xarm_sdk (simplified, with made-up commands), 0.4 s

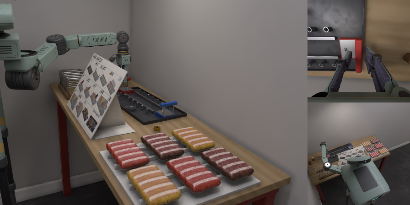R 771 245 70, 3 0 -100, -11 99 -1, 36. Base. Camera 220 -1286 505, 42 84 -34, 90 -43 5
arm.set_servo_cartesian([771.2, 244.7, 69.8, -179.5, 1.9, -173.4])
arm.set_gripper_position(255)
base.move(0.0, 0.0, 0.0)

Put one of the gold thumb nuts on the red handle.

arm.set_servo_cartesian([770.7, 245.6, 106.4, -179.6, 1.0, -166.8])
base.move(0.0, -0.2, 0.0)
